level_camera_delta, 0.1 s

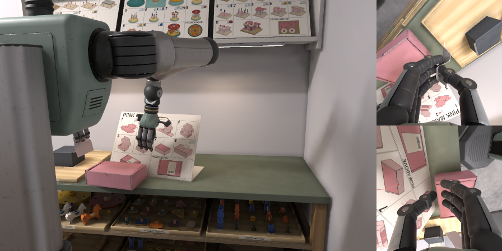R -180 353 1251, -14 99 1, -33 -4 -94, 7, tips 0 -13 145, 23 11 147, 0 11 146, -23 12 147. L -464 312 1253, 2 90 44, -60 -34 72, 0, tips 0 6 144, 23 -1 145, 0 -7 147, -23 -1 145. Base. Camera 508, 0 21 98, 100 2 0

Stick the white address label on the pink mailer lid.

R500500500500500500501t500500500i500501500m500500500r500500500 L534502491511521509500t500496499i500500500m500510496r500500500 B500500500
